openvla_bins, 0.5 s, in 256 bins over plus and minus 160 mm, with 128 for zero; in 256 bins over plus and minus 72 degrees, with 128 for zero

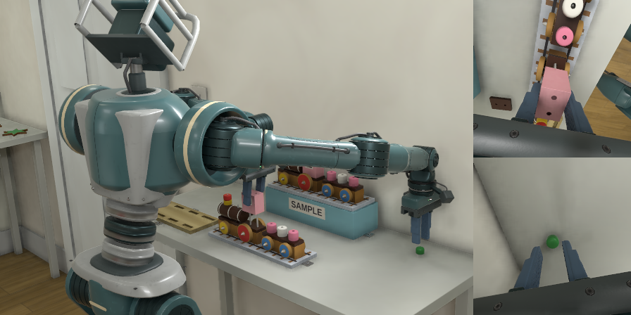R 471 202 1719, 5 96 28, -74 23 -63, 31. L 44 111 1810, -5 91 40, -74 24 -63, 34. Base. Camera 762, -6 -96 -29

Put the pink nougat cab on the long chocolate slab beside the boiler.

128 128 128 128 128 128 71 130 157 137 128 128 128 75 128 128 128
